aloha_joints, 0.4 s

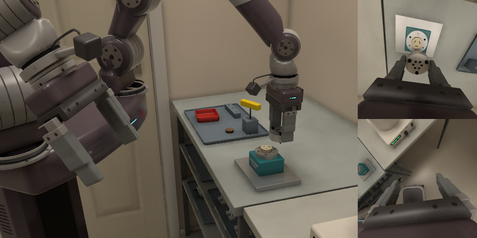R joints 27 -19 7 144 39 30 119, 322 -245 280, 47 11 -87, 8 -99 -8, 94. L joints 9 26 31 83 0 40 27, 476 255 111, 0 0 -100, -58 81 0, 57. Torso joints 697. Base. Camera 601 -594 503, -41 83 -38, 91 41 -7
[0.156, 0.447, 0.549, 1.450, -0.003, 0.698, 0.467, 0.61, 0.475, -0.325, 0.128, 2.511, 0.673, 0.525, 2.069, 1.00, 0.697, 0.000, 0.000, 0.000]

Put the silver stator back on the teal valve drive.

[0.098, 0.362, 0.599, 1.557, 0.009, 0.632, 0.458, 0.51, 0.476, -0.326, 0.129, 2.511, 0.675, 0.525, 2.066, 1.00, 0.697, 0.000, 0.000, 0.000]
